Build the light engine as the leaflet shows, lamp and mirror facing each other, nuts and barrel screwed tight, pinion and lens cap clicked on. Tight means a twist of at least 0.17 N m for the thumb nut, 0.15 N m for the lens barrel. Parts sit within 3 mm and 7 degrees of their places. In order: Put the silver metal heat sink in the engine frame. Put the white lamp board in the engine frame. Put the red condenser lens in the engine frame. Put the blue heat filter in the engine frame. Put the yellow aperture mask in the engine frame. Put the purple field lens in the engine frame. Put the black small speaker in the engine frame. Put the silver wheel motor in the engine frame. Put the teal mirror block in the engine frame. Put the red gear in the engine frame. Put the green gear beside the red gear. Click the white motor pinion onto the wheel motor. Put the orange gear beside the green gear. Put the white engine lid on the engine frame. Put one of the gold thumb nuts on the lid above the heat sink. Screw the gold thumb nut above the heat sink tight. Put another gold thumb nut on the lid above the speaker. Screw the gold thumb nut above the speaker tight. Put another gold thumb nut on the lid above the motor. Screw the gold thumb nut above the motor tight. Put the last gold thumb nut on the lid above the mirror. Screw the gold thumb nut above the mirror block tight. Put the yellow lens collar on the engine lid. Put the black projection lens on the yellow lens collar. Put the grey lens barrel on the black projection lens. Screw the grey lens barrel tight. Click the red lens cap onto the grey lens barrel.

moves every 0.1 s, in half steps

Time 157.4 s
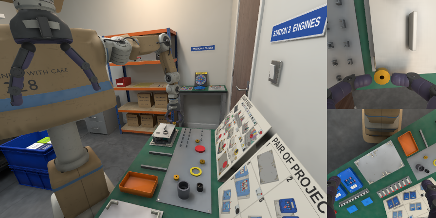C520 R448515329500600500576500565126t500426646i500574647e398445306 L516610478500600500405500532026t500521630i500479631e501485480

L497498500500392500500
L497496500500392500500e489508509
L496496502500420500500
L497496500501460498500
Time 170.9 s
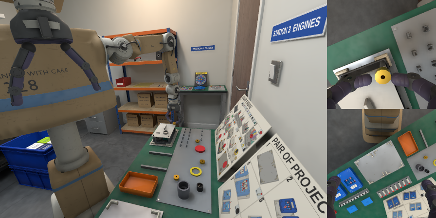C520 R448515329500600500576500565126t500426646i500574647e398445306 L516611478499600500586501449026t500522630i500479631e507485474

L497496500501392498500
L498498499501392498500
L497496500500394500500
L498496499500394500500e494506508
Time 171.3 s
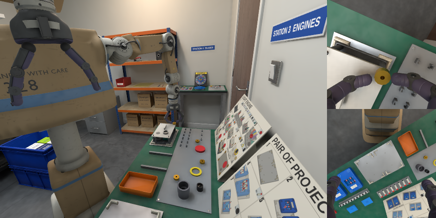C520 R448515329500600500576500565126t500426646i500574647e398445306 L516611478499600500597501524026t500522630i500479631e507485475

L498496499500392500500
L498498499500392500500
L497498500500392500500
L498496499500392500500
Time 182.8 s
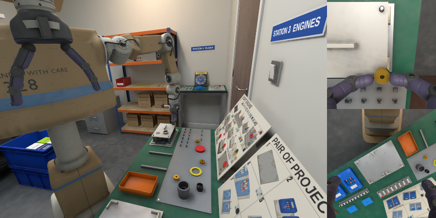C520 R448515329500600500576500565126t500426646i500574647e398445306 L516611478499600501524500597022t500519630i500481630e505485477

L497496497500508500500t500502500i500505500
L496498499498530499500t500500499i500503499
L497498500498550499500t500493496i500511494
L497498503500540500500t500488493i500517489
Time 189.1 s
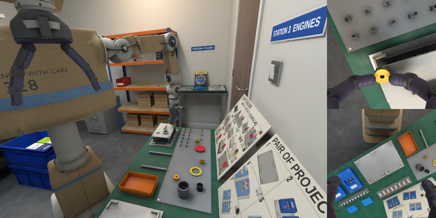C520 R448515329500600500576500565126t500426646i500574647e398445306 L516611478499600501452500413018t500519630i500484631e509485472

L497496500501398498500t500504500i500495500
L497496500501392498500t500501500
L494498500500394500500
L496498499500392500500
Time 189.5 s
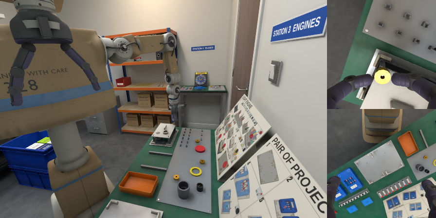C520 R448515329500600500576500565126t500426646i500574647e398445306 L516611478499600500525501403026t500522630i500479631e508485474

L496496499501394498500
L497496500501390498500
L497496500501392498500
L497498500500390500500
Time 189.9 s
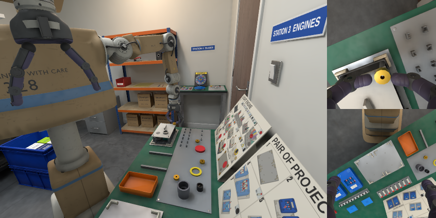C520 R448515329500600500576500565126t500426646i500574647e398445306 L516611478499600500586501449026t500522630i500479631e508485474

L496498499500392500500
L497496497502392501500e494506508
L498496499503394500500
L498496499501392498500
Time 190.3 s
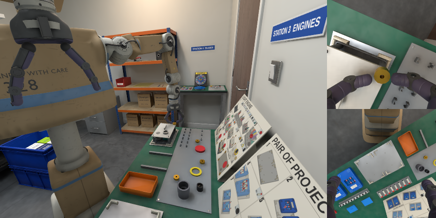C520 R448515329500600500576500565126t500426646i500574647e398445306 L516611478499600501597501524026t500522630i500479631e506485475

L497498500501390498500
L498496499500392500500
L498496499500392500500
L497496500501398498500
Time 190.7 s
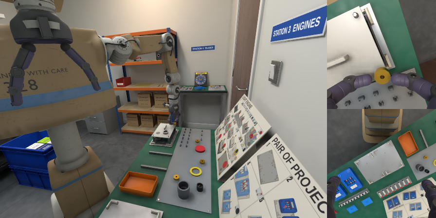C520 R448515329500600500576500565126t500426646i500574647e398445306 L516611478499600500551500586026t500522630i500479631e506485476

L497498500501434498500
L497498500500474500500
hold
hold
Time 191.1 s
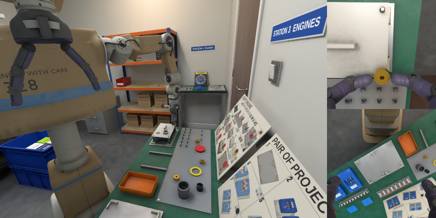C520 R448515329500600500576500565126t500426646i500574647e398445306 L516611478499600501524500597026t500522630i500479631e505485476

L498496499500502500500t500494500i500506500
L498496499500504500500
L498496499500504500500t500495500
L498496499500508500500t500501499i500501499
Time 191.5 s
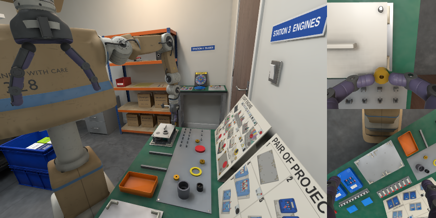C520 R448515329500600500576500565126t500426646i500574647e398445306 L516611478499600501526500597019t500518631i500483632e505485476

L498498499500530500500t500496496i500509495
L497498500500550500500t500490493i500516490
L497496500500540500500t500486492i500521487
L497496500498518499500
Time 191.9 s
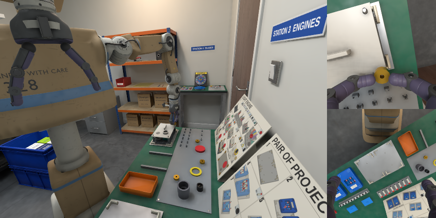C520 R448516329500600500576500565126t500426646i500574647e398445306 L516611478499600501549500587018t500518630i500484630e506485476

Lt500486492i500522487
L496496502500500500500
Li500522486
hold
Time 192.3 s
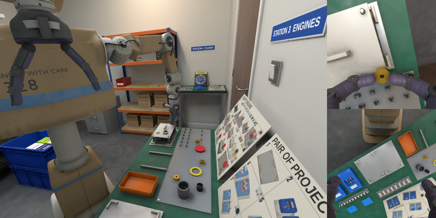C520 R448515329500600500576500565126t500426646i500574647e398445306 L516611478499600500551500586017t500518630i500484631e506485476

hold
hold
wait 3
L497498503500534500500e497504503
L497498503500566500500
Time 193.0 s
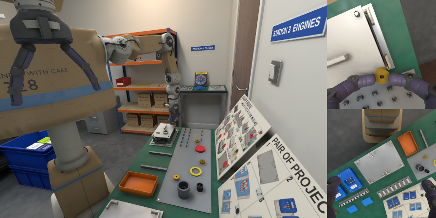C520 R448515329500600500576500565126t500426646i500574647e398445306 L516611478499600501563500577017t500518630i500484631e506485476

L499496502498580499500
L497496500498576499500
L497498500500550500500
L499498502500520500500
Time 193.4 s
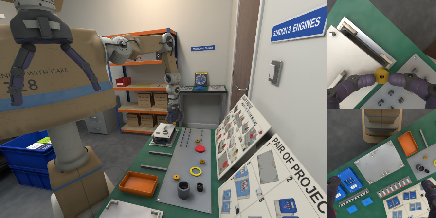C520 R448515329500600500576500565126t500426646i500574647e398445306 L516611478499600501590501544017t500518630i500484631e506485476

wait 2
Lt500490494i500517490
Lt500496498i500506497
Lt500501500i500499500
Lt500503500i500497500
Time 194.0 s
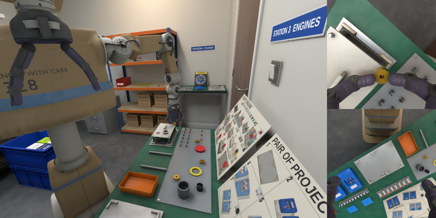C520 R448515329500600500576500565126t500426646i500574647e398445306 L516611478499600500590501544017t500518630i500484631e506485476

Lt500506500i500495500
Lt500505500i500494500
Lt500502500i500496500
hold
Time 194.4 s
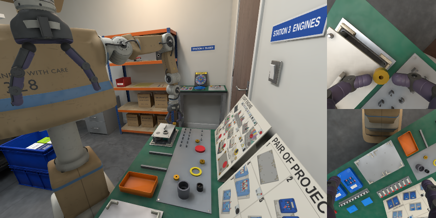C520 R448515329500600500576500565126t500426646i500574647e398445306 L516611478499600500590501543028t500523630i500478631e506485476

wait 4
L497496497
hold
L498496499
hold
hold
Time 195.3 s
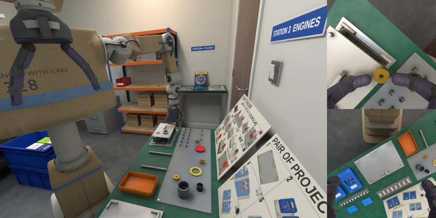C520 R448515329500600500576500565126t500426646i500574647e398445306 L516611478499600500590501543028t500523630i500478631e506485476

L511498483500478500500t500502500i500499500
L527498465500456500500
L539496447501438498500t500501500
L547496438501426498500
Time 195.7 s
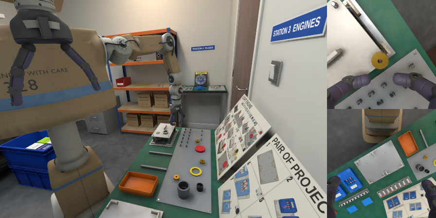C520 R448515329500600500576500565126t500426646i500574647e398445306 L522611472499600500575500566031t500524630i500477631e507486475

L550496435500420500500
L550498437500422500500
L550498435500420500500
L551496436501420498500
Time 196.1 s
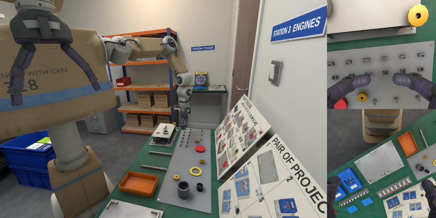C520 R448516329500600500576500565126t500426646i500574647e398445306 L533611458499600500527500596030t500524630i500477631e510492472

L551496433501418498500
L550502435501420498500
L545518441498420499500
L538534448498424499500
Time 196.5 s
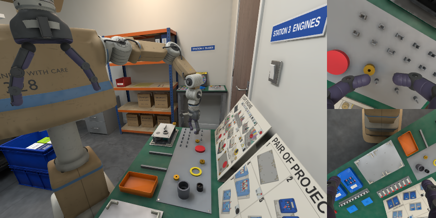C520 R448515329500600500576500565126t500426646i500574647e398445306 L544613445500600500469500595030t500524630i500477631e515500466

L524542468500450500500
L511542483501478498500
L501528496
L497508500
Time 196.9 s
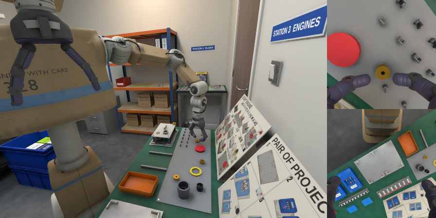C520 R448516329500600500576500565126t500426646i500574647e398445306 L548622440499600500448500585030t500524630i500477631e518509459

hold
hold
L497506500
L497516500498498499500
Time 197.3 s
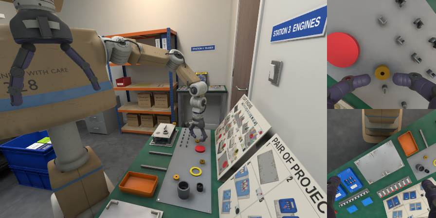C520 R448515329500600500576500565126t500426646i500574647e398445306 L548622440500600500448500586030t500524630i500477631e518509459

L497520500
L497518500
L497510500
hold
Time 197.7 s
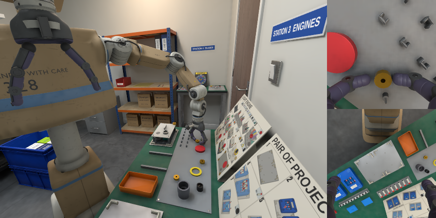C520 R448515329500600500576500565126t500426646i500574647e398445306 L548627440500600500447500585030t500524630i500477631e518512457

hold
hold
Lt500494500i500506499
hold
hold
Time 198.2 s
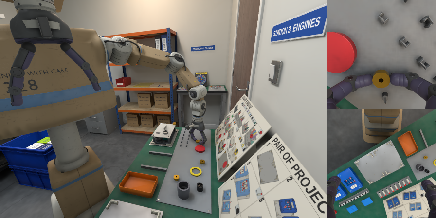C520 R448515329500600500576500565126t500426646i500574647e398445306 L548627440500600500447500585022t500519630i500481631e518512457

Lt500502500i500501500
Lt500500499i500504498
Lt500497497i500508496
Lt500494497i500510495
Li500508496
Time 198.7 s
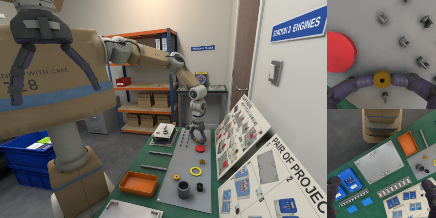C520 R448515329500600500576500565126t500426646i500574647e398445306 L548627440500600500447500585020t500520629i500483629e518512457

L496486499t500494498i500509497
L496466499i500507498
L496440502500496500500t500497499i500504499
L494420500500490500500t500498499i500503499
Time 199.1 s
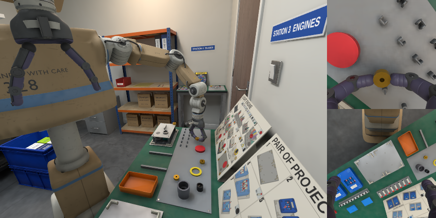C520 R448515329500600500576500565126t500426646i500574647e398445306 L547620440501600500447501585020t500519630i500483630e517507460

L475416502500480500500t500497499i500504498
L444426505500468500500i500506497
L414448509500460500500t500496498i500507497
L390472512500454503500t500495498i500508497
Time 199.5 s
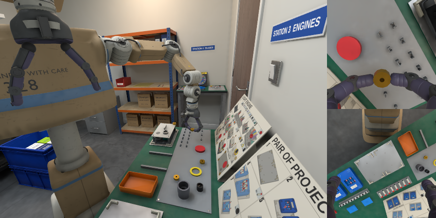C520 R448515329500600500576500565126t500426646i500574647e398445306 L538606441502600500431501572020t500519630i500483630e513495469

L378490512500452503500t500494497i500508496e476470529
L376498511499454502500i500509496e478482526
L376498511497454500500
L375496512499454502500t500493497i500510496
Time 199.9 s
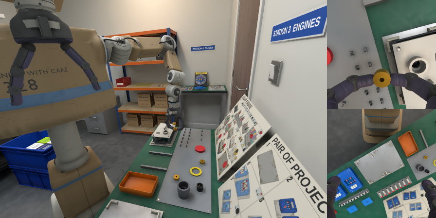C520 R448515329500600500576500565126t500426646i500574647e398444306 L512605443501600500410501544019t500519629i500483630e508489475

L376498514499454502500
L380498512499456502500
L396498509499462502500
L420498508499470502500
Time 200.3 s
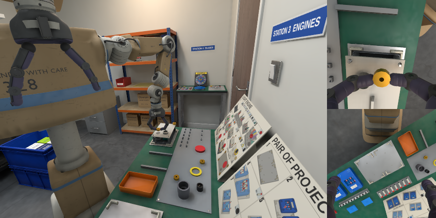C520 R448515329500600500576500565126t500426646i500574647e399445306 L488605446500600500401500514019t500518630i500483631e507490475

L451496506500482500500t500495498i500509496
L477496502500492500500t500497499i500506498
Lt500498499i500505498
L497498500
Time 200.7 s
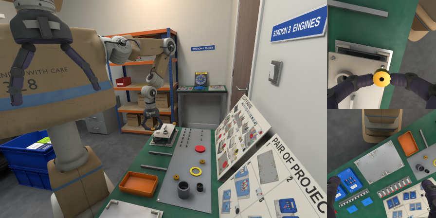C520 R448516329500600500576500565126t500426646i500574647e399445306 L483605446500600501400500506020t500519630i500483631e508491475

hold
hold
L496500502
L495502506
L495506506500496500500
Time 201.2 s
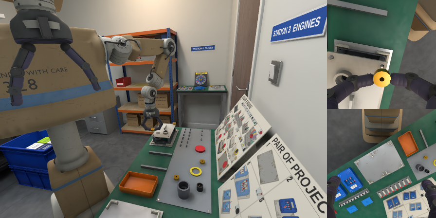C520 R448515329500600500576500565126t500426646i500574647e399445306 L482606447500600501400500506020t500519630i500483631e508491475

L495508503500484500500
L496508499500476500500
L497506500500474500500
L497506500498472499500
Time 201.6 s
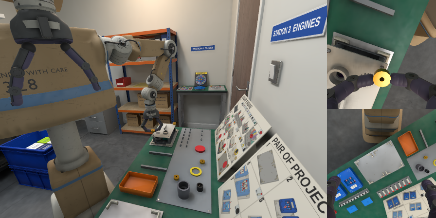C520 R448516329500600500576500565126t500426646i500574647e399445306 L482608447500600501401500489020t500519630i500483631e509493474

L497508500498472499500
L496508499500472500500
L494508500500474500500
L496508502500474500500
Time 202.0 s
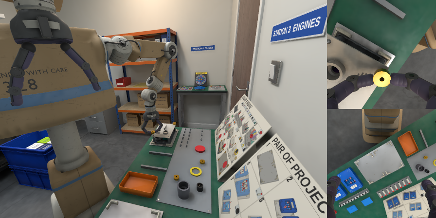C520 R448515329500600500576500565126t500426646i500574647e399445306 L482610447500600500405500470020t500519630i500483631e509496473

L496508502500472500500
L497506500500476500500
L497506500
L497506500
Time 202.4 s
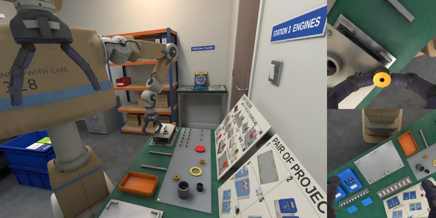C520 R448515329500600500576500565126t500426646i500574647e399445306 L482612447500600500410500457020t500519630i500483630e510497472

hold
L498494499t500496498i500505498
hold
Lt500496499i500505498
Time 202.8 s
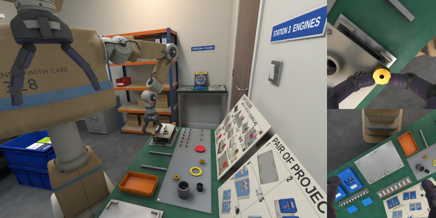C520 R448515329500600500576500565126t500426646i500574647e399445306 L482612447500600500409500457017t500518629i500484630e510497472

hold
hold
Li500506498
L497492500t500496498i500508497
L497484500i500509496
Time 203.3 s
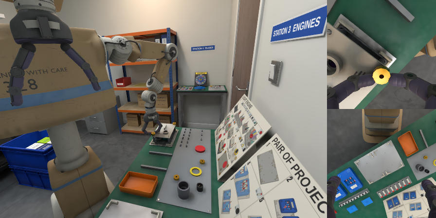C520 R448515329500600500576500565126t500426646i500574647e399445306 L482612447500600500409500458017t500517630i500484631e510497472

L497476500t500495497i500510495
L496470499t500494497i500510494
L494468498i500511494
L494468498
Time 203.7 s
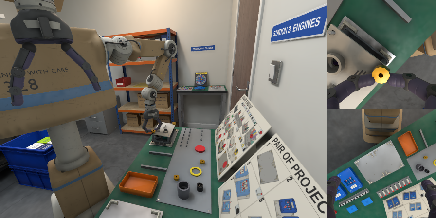C520 R448515329500600500576500565126t500426646i500574647e398445306 L482607447499600500409499458015t500516629i500484631e508493474

L497478500501500498500t500496498
L496488502t500498500i500508496
Lt500499500i500506497
Lt500497499i500506497
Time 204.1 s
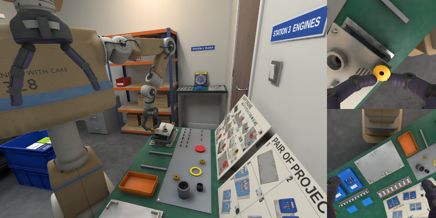C520 R448516329500600500576500565126t500426646i500574647e399445306 L482605447500600501409500458014t500517630i500486631e507490475

Li500506497
Lt500495497
L502500510t500494497i500507496
L511508525t500494496i500508495
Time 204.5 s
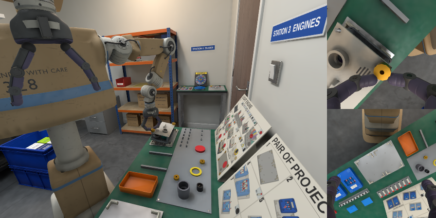C520 R448515329500600500576500565126t500426646i500574647e399445306 L482605448500600500409500458013t500517631i500487630e507490475

L521518544t500493496i500509495
L525524555
L524526552t500496499i500505499
L516522537t500497500i500504500
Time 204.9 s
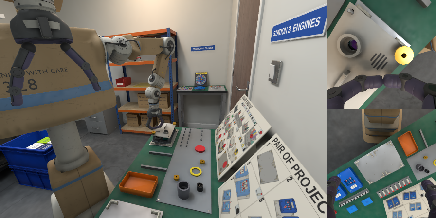C520 R448515329500600500576500565126t500426646i500574647e399445306 L487610457500600500409500458000t500510627i500495626e507489476

L507514519t500499503i500500505
Lt500498503i500500504
Lt500497502i500501503
Lt500496501
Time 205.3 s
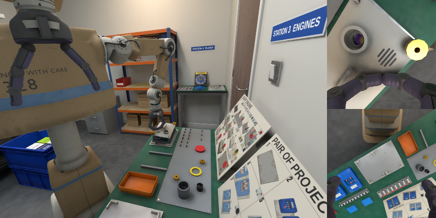C520 R448515329500600500576500565126t500426646i500574647e399445306 L488612460500600500409500458000t500508630i500494631e507490475

L497498500500500500500t500499499i500503498
Lt500497498i500507496
Lt500494496i500511493
hold
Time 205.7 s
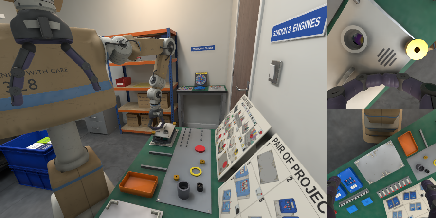C520 R448516329500600500576500565126t500426646i500574647e399445306 L488612460499600500409500458000t500507630i500496630e507490475

Lt500494496
L497496500t500495496i500509494
L499486502t500498497i500505496
L500472500500502500500t500505499i500495499
L507462501500524503500t500510501i500487501
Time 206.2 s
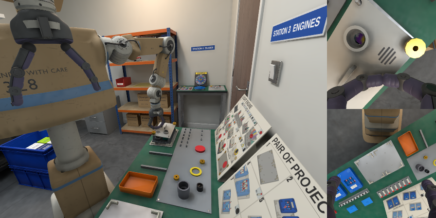C520 R448516329500600500576500565126t500426646i500574647e399445306 L488609460500600500409500458000t500509629i500495629e506487476

L519460503500552506500t500510502i500486502
L533472507499568507500t500506501i500490502
L545488509499574507500i500496500
L545504509499568507500
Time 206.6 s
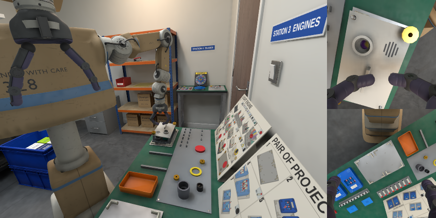C520 R448515329500600500576500565126t500426646i500574647e399445306 L495604461496600501400495501019t500518630i500482631e504480477

L533514507499554507500t500499500i500501500
L519514503500532503500
L506504500500514500500
L497498500t500499500i500501500
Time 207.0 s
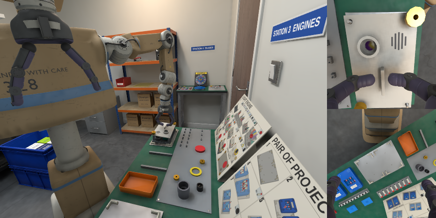C520 R448516329500600500576500565126t500426646i500574647e399445306 L500607462493600502404493527017t500517630i500483631e506483476

hold
L497498500500498500500
hold
L497502500
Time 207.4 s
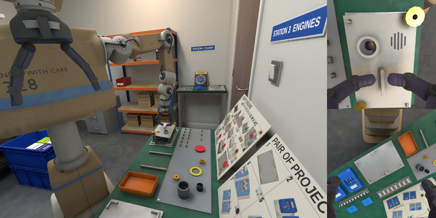C520 R448515329500600500576500565126t500426646i500574647e399445306 L500607462493600502404492527016t500517630i500484631e506483476

L496512502
L496520502502500501500
L496524502500500503500
L497520500
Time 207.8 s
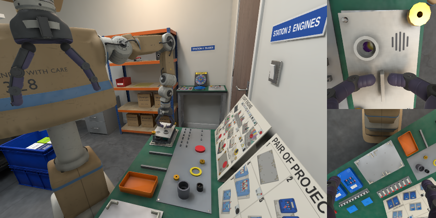C520 R448515329500600500576500565126t500426646i500574647e399445306 L500611462491600503404491527016t500517630i500484631e507486475

L497510500
hold
hold
Lt500497500i500503500
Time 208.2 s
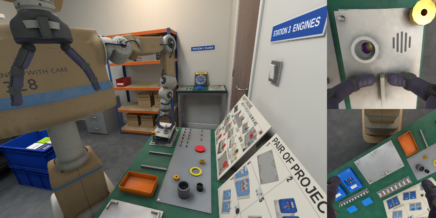C520 R448515329500600500576500565126t500426646i500574647e399445306 L500613462491600502404491527016t500517630i500484631e508488474

Lt500496500i500505500
Lt500496500i500505500
Lt500496500i500505500
Lt500497500i500505500
